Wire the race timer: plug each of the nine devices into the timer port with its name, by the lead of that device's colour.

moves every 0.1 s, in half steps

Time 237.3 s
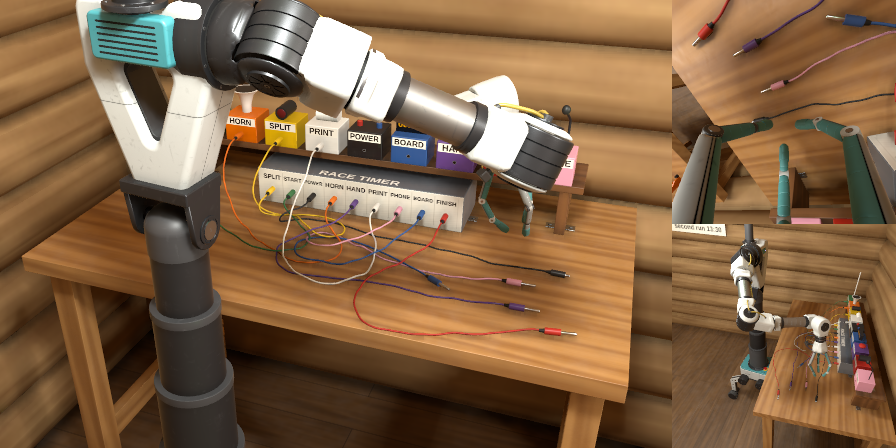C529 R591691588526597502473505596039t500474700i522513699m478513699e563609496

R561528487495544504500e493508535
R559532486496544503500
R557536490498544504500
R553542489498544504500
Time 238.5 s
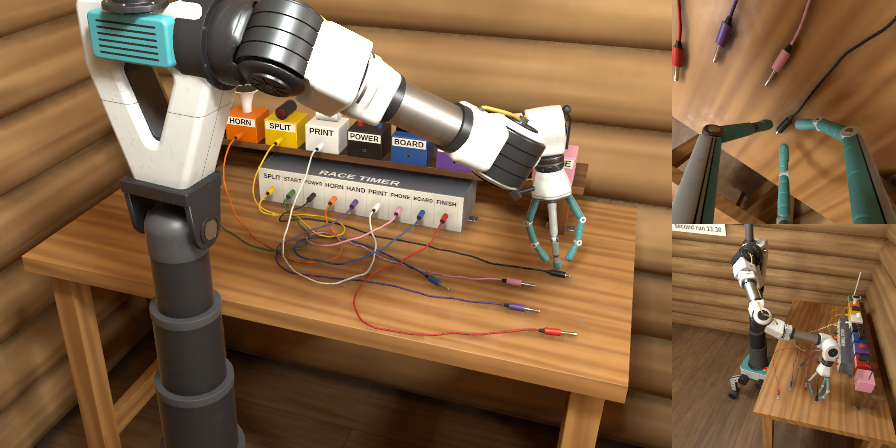C529 R610708583517598487526508596039t500474700i522513699m478513699e558616512

R498496499
R498502499t500505500i496497500m504497500
R496510498
R494520499t500505500i496497500m504498500
R494528499498502499500t500505498i494497498m506497498
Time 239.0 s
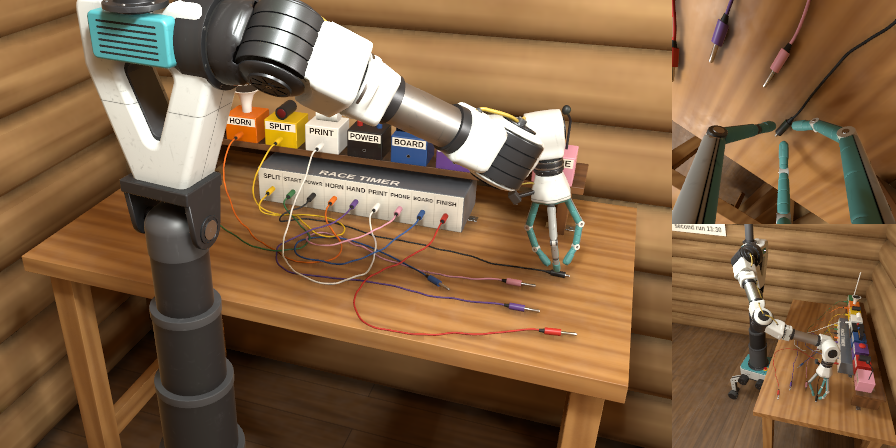C529 R610711583517598487526508596028t500480699i518510699m482510699e557616512

R494530499t500513496i484491494m517491494
R496528500t500503499i496498499m504498499
R494522499t500496502i505503502m494503502
R496518498t500492503i511506504
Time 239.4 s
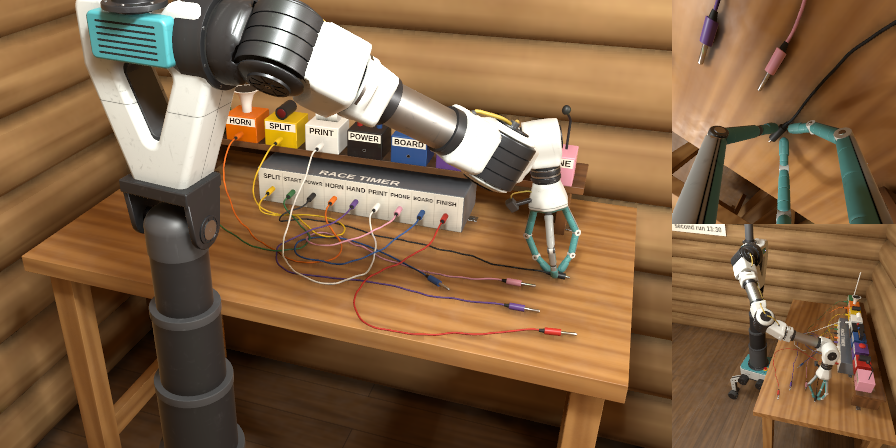C529 R610715583517598486526509596020t500482699i512507697m486508698e555618515

R498516499t500496502i506503502m495503502
Rt500499501
R498510495t500505500i502502504m503498501
Rt500506500m504498500
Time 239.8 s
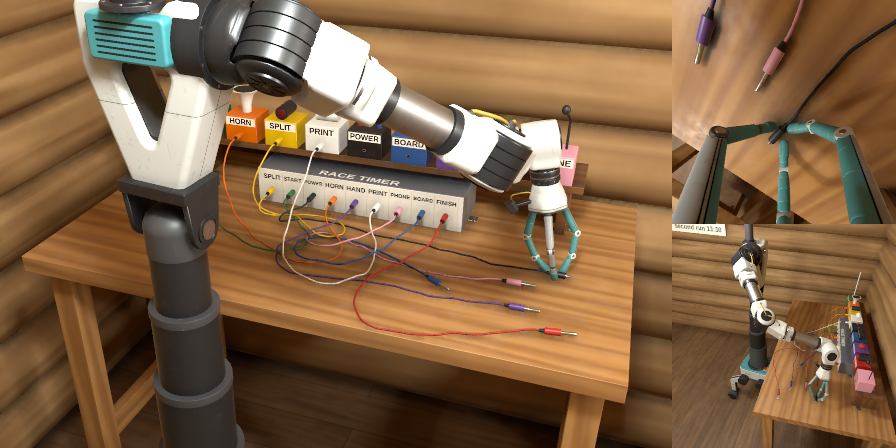C529 R610716584517598487526508596019t500482700i511505697m485509700e555619516

Rt500507499i501502503m505497499
Rt500501500i505504503m505497500
hold
Rt500513496i490495498m513492495
Rt500525490i476487490m526484486
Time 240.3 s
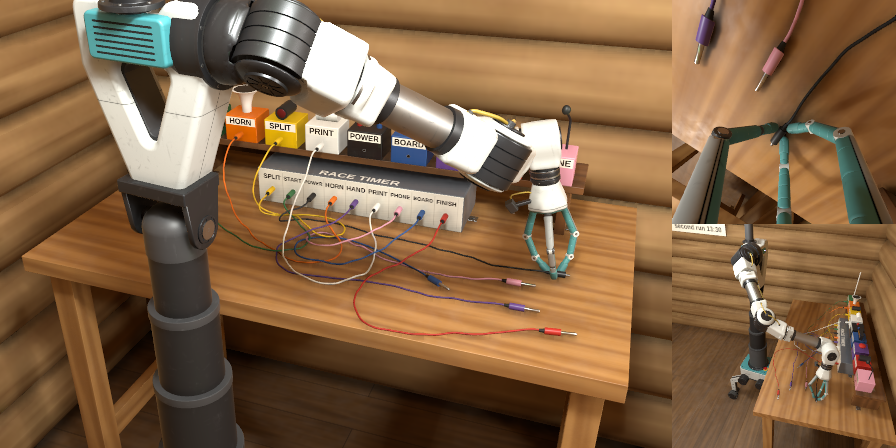C529 R610716584517598487526508596014t500484700i510505697m490507700e555619516

Rt500535484i465480481m536478478
Ri470479482m529478482
Rt500531487i471478483m526477484
Ri472477483m525476484
hold
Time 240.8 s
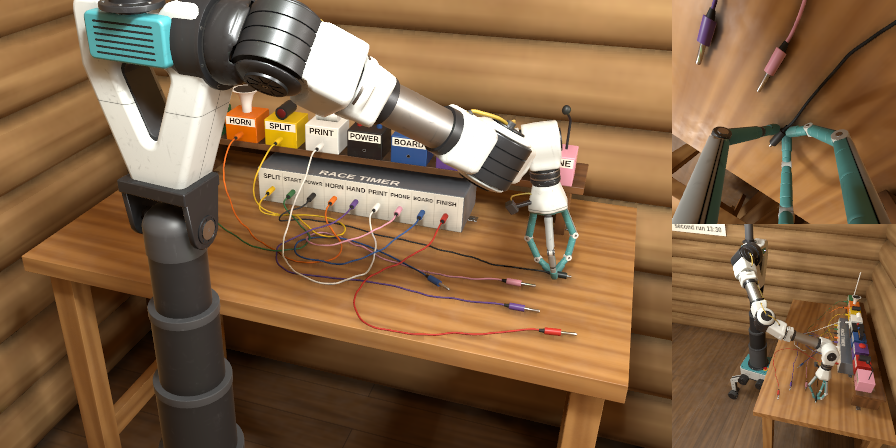C529 R610716583517598486526509596006t500487698i505505696m497507697e555619516

Ri472476483m524475484
hold
R498498499t500528489i476478486m520477487
R498484499t500526490i480480488m517479489
R498462499503494499500t500524491i482480489m514480491
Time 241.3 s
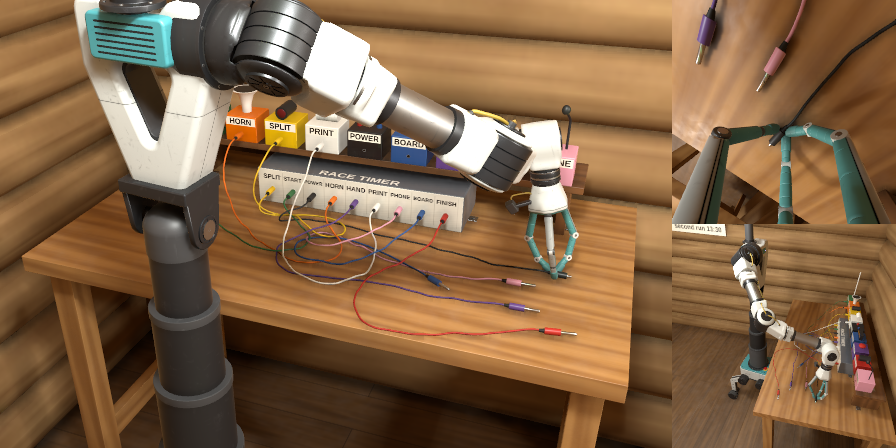C529 R610716583517598486526509596006t500486699i505505696m496506697e555619515

R496434498503488499500t500521493i487483492m509483494
R492410498501480498500t500516494i493487495m503487497
R483394502500472500500i494488496m502488498e532456460
R464390513500466500500t501517494m502489497e530454464
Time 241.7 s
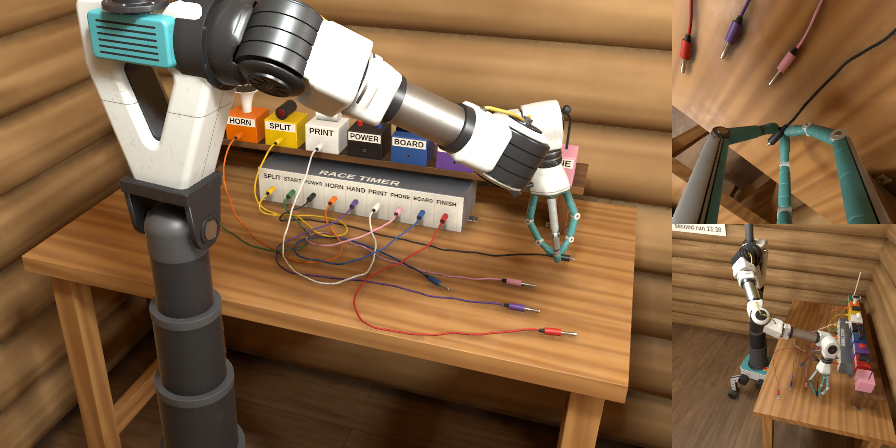C529 R609703584519598489516508598007t500484699i506504696m494505697e560614508

R442394524500462500500t501521493i494487496m503488497
R419414534500460500500t501520493i496488496m501489498
R402434544500460500500i494487495m502488497
R391454549500460500500t501518494i496488496m500489498
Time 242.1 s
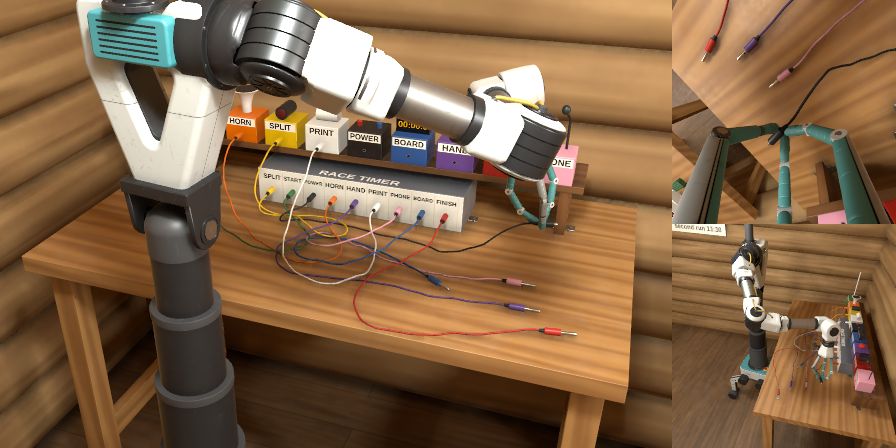C529 R598687590522597494492507599007t500484699i506504696m494505697e563608504

R385466550500460500500t501518494
R384470552500460500500t501518494
R385470550498462499500t501519494
R385472555500462500500
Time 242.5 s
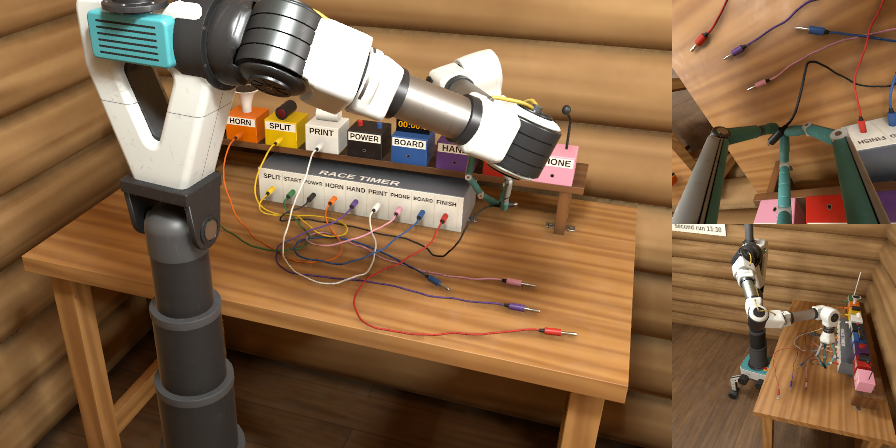C529 R578681599523597500468508595007t500484699i506504696m494505697e562610508

R385476555500460500500e488506544
R386480558500460500500e487506547
R386482558500460500500
R387488560500460500500
